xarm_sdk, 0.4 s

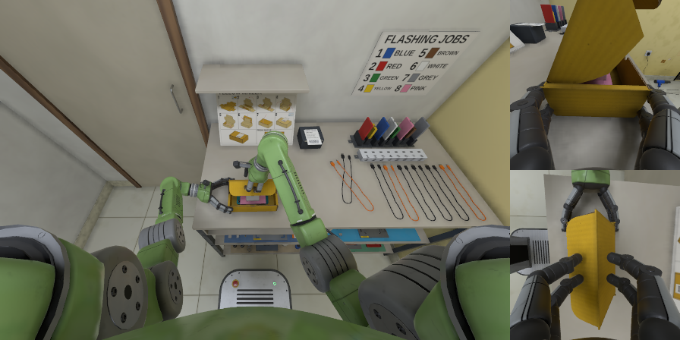R 465 18 182, 13 27 -95, 99 1 14, 35, tips 18 -26 146, 18 26 146, -18 26 146, -18 -26 146. L 474 114 37, 2 -94 -34, -100 -2 0, 126, tips 18 75 144, 18 -73 146, -18 -72 147, -18 75 146. Base. Head 0 56. Camera 103 1 798, 56 0 -83, 0 -100 0
right.set_servo_cartesian([465.0, 18.2, 181.7, 171.5, -15.4, 93.1])
right.set_gripper_position(238)
right.move_thumb(18.4, -25.5, 146.2)
right.move_index(18.4, 25.8, 146.5)
right.move_middle(-18.4, 26.0, 146.0)
right.move_ring(-18.4, -26.5, 146.3)
left.set_servo_cartesian([473.9, 114.1, 37.1, 179.8, -69.9, -88.4])
left.set_gripper_position(850)
left.move_thumb(18.4, 75.3, 144.5)
left.move_index(18.4, -72.7, 145.8)
left.move_middle(-18.4, -72.1, 146.7)
left.move_ring(-18.4, 74.5, 145.9)
base.move(0.0, 0.0, 0.0)
head.move(0.0, 56.0)

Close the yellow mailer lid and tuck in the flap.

right.set_servo_cartesian([452.9, 18.4, 138.5, 160.9, -9.8, 94.3])
right.set_gripper_position(236)
right.move_index(18.4, 25.4, 146.4)
right.move_middle(-18.4, 26.3, 146.0)
right.move_ring(-18.4, -28.0, 147.2)
left.set_servo_cartesian([473.9, 114.2, 37.0, 180.0, -69.7, -88.6])
left.set_gripper_position(787)
left.move_thumb(18.8, 61.6, 148.7)
left.move_index(18.4, -49.5, 151.8)
left.move_middle(-17.4, -39.1, 152.7)
left.move_ring(-18.4, 38.4, 152.9)
base.move(0.0, -0.1, 0.0)
